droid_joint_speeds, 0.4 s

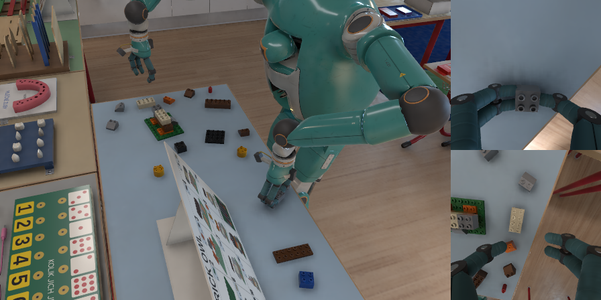R joints 81 77 -72 100 90 -77 122, 484 -325 103, 0 0 -100, 17 -98 0, 56, tips 0 -37 135, 12 36 136, -12 36 136. L joints 72 86 -88 128 -110 59 -95, 333 312 6, 0 -1 -100, -94 -35 0, 26, tips 0 24 128, 12 -19 130, -12 -19 130. Torso joints 451. Base. Camera 824 867 804, -38 -66 -65, -88 48 3

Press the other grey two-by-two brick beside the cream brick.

[0.01, 0.01, 0.00, 0.01, 0.00, 0.00, 0.00, 0.56, 0.000, 0.000, 0.000, 0.000, 0.000, 0.000, 0.000, 0.000, 0.000, 0.29, -0.55, 0.13, -0.09, 0.13, 0.38, 0.25, 0.91, 0.000, -0.003, 0.000, 0.000, 0.003, -0.001, 0.000, 0.003, -0.001, -0.002, 0.000, 0.000, 0.000]
